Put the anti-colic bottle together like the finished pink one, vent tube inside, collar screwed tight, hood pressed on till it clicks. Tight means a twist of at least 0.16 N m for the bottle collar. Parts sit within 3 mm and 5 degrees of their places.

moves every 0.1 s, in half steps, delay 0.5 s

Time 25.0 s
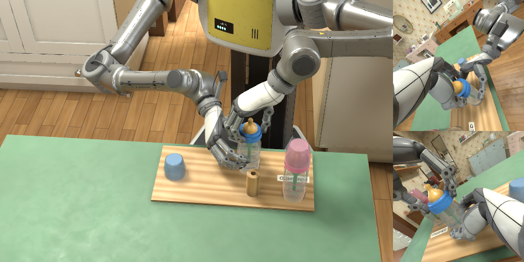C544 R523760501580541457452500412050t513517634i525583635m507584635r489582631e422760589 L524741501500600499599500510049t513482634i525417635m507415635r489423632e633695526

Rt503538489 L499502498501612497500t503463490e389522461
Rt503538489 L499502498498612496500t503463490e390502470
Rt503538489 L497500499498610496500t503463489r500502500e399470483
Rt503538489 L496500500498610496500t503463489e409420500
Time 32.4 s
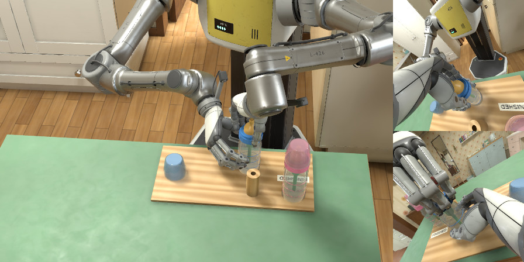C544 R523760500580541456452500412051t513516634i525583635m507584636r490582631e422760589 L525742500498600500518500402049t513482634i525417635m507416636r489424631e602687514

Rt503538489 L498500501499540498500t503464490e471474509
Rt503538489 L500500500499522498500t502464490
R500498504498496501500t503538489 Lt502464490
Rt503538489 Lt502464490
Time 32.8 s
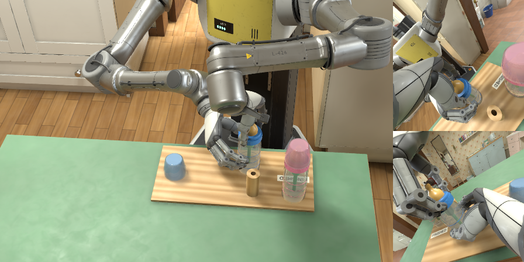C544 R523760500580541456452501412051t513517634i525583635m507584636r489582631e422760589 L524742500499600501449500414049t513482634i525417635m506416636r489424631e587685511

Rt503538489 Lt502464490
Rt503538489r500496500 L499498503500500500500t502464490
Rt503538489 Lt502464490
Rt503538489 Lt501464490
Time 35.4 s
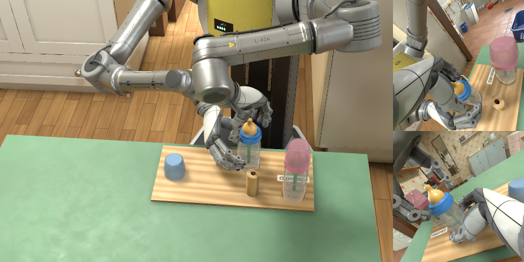C544 R522760501581540457452500412068t512508634i525592635m506593636r489591631e422760589 L524738499500600500428500431074t511494634i525404636m506403635r488405631e581677514

R429470574506498515500 L409570497498502501500e400548493
R431472577509498516500 L410576499e401560495
R431470577509498516500 L414574502498502501500e403566499
R431470577509496516500 L417572502498504501500e408570503
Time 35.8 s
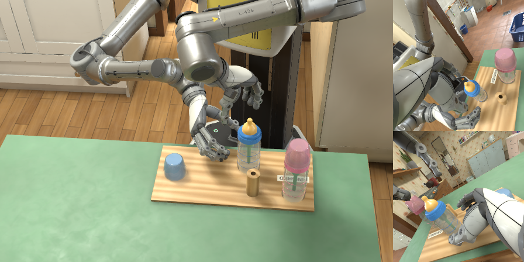C544 R511754508580542457453500412078t511504634i525599636m507599636r488598631e413756595 L515724499500600500426500433074t511494634i525404636m506404635r488404631e571662522

R435472572508496514500 L426564502e416566510
R440474565508498514500 L438556500
R456480549506498511500 L454548500
R474486532504498507500 L470542500
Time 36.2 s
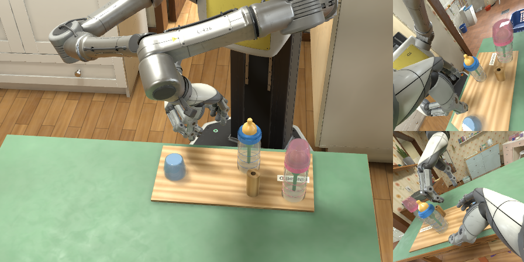C544 R495749523576551459453500412077t511504634i525598636m507598636r488598631e398744607 L495737498501600500425501433074t511494634i525405636m506404635r488404631e550669523

R490494515 L487532501
R498496505501498502500 L497520499
R503498501 L503510501
hold
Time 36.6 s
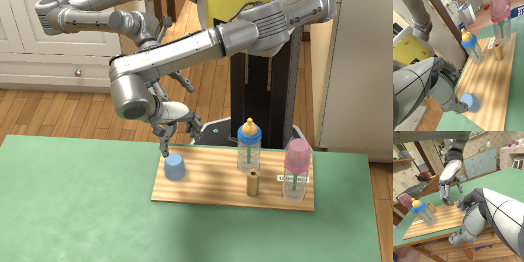C544 R480743538570560463454499411077t511504634i525598636m507598636r488598631e387730624 L480750498501600500424501435074t511494634i525405636m506404635r488404631e533682525

hold
hold
hold
hold
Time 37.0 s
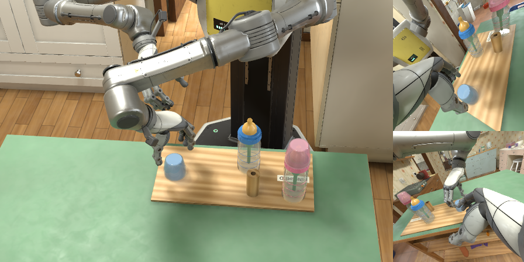C544 R478742541569562464455499411077t511504634i525598636m507598636r488598631e384726630 L477756498501600500424500435074t511494634i525405636m506404635r488404631e528688525

R504498500 L505498502
R506498499 L507498501
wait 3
L504506498
L503516496501498502500t500498500m500502500r500502500
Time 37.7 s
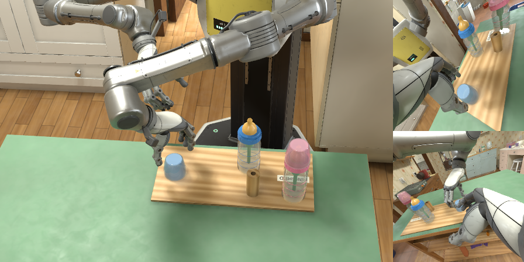C544 R478743540570562464455499411077t511504634i525598636m507598636r488598631e384726630 L477756498500600500424500435074t511494634i525405636m506404635r488404631e528688525

L503530496t501495500i500504500m500505500r500505500e487524501
L502540499500498500500t501495500e485528502
L504540503t501495500i500504500m500505500r500505500e490528499
L504532503t501495500i500504500m500505500r500505500e492524498
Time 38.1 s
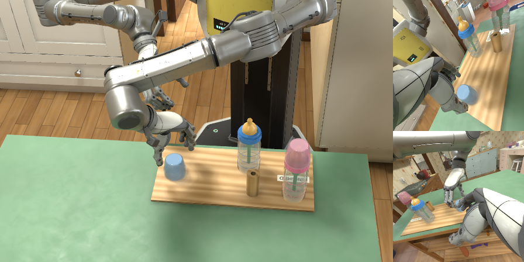C544 R478742540570562464455499411077t511504634i525598636m507598636r488598631e384726629 L477756498500600500424500435074t511494634i525404636m506404635r488404631e529688525

L504522500t501495500i500504500m500505500r500505500
L503512501t501496500i500504500m500505500r500505500
Lt501496500i500505500m500505500r500505500
Lt500501500i500505500m501500500r500505500
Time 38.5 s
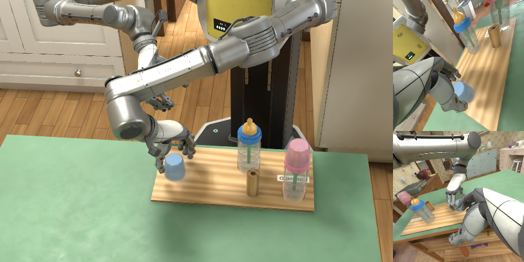C544 R478742540570562464455499411077t511504634i525598636m507598636r488598631e384726629 L477764497500600500425500434065t512490634i525408636m506409635r489409631e527692525

Li500505500r500505500
Li500506500r500505500
L503500501500498500500t500498500i500501500m500501500r500502500
Lt501481498i499508498m499505499
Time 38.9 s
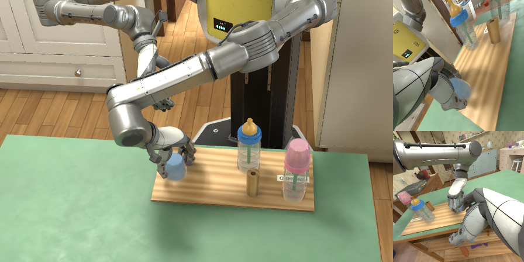C544 R478743540570562464455499411077t511504634i525598636m507598636r488598631e384726629 L477768497500600500425500434055t513485634i525413636m506414635r489415631e527695524

Lt503465493i498516496m499510498
L505496502t504457487i498523494m499513497
L505482502t504459488i498524494
L508462502t504458486i498527493m500516496r500503500
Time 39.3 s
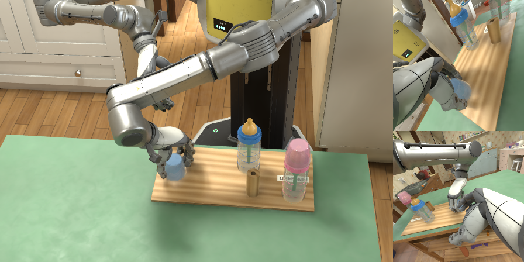C544 R478743540570562464455499411077t511504634i525598636m507598636r488598631e384726629 L477768497500600500425500433054t513487634i525418636m507414635r489422631e527695524

L520428503t504459487r500507498e515460503
L536402503t504459486e531438503
L562396505t504458486e561428494
L585404505t504458486i496525493r500505499e585428488
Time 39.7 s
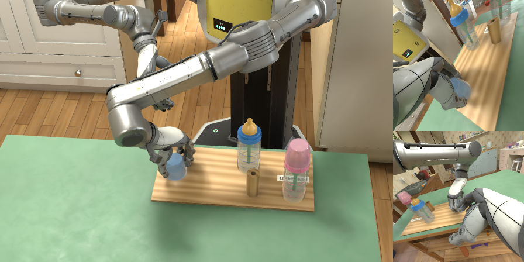C544 R478743540570562464455499411077t511504634i525598636m507598636r488598631e384726629 L477768497500600500426500433049t513481634i525418635m506415635r489421632e527695524

L600412504t504458486e597430490
L605418504t504458486e600440495
L606422506502502499500t504458486e598446500
L603424505t504457486e592454506
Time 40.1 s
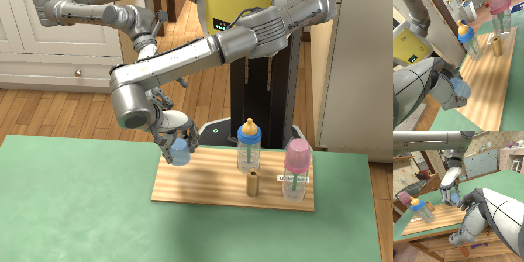C544 R478743540570562464455499411077t511504634i525598636m507598636r488598631e384726629 L482752497500600500426500433048t513482634i527419635m506415635r488423631e532685524

L591432504502500499500t503457486e580464508
L580446504t503457486e564470513
L564472504t503457486e546482509
R501500502 L545498503t503457485e530496501
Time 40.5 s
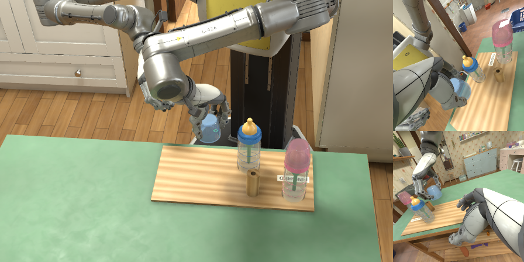C544 R478743540570562464455499411077t511504634i525598636m507598636r488598631e384726629 L502734498499600499426499433048t513482634i525419635m506416635r488423631e553669522

L523514501t503457485
L508516502t503457486
Lt503458486
Lt503458486
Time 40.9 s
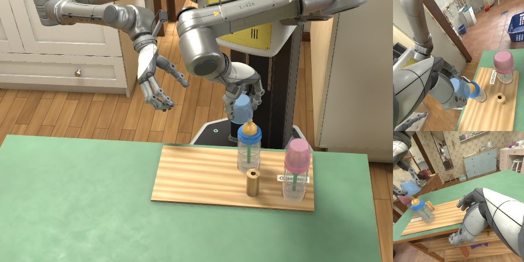C544 R478742540570562464455499411077t511504634i525598636m507598636r488598631e384726629 L519722499499600499425499434048t513482634i525419635m506416635r488423631e572659525

L503498501t503457486
Lt503457486
Lt502457485
Lt502457485
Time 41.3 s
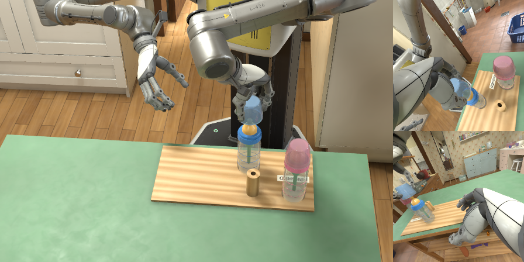C544 R478743540570562464455499411077t511504634i525598636m507598636r488598631e384726629 L525724499500600500425500434048t513482634i525419635m506416635r488423631e577659525

L499500503t502458486
Lt502458486
Lt502458486
Lt502458486
Lt502458485
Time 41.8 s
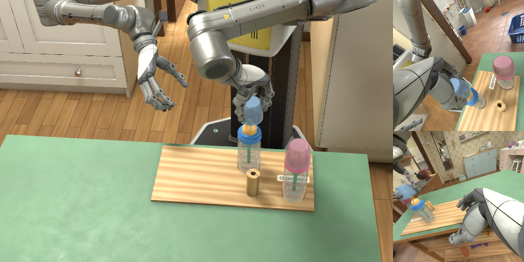C544 R478743540570562464455499411077t511504634i525598636m507598636r488598631e384726629 L525724499500600500425500434048t513482634i525419635m506416635r488423631e577659524

Lt502458485m501515496
L502506504t502457486
L503518505497500499500t502458486
L503532505t501458486
L502542504497500499500t501457486r501504500e492514490
L501542502t501457486e491514491
L501532502t501457486
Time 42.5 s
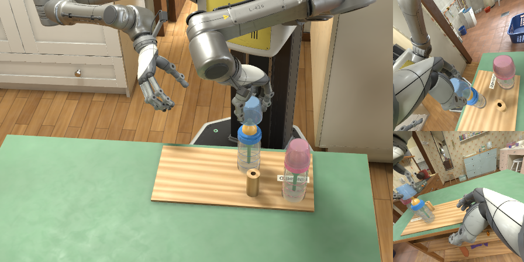C544 R478743540570562464455499411077t511504634i525598636m507598636r488598631e384726629 L524724499500600500425500434048t513482634i525419635m506416635r488423631e577659524

L501526502t501457486r500505499
L503524501t501457486
L503522501t501457486
L501526502t501457486
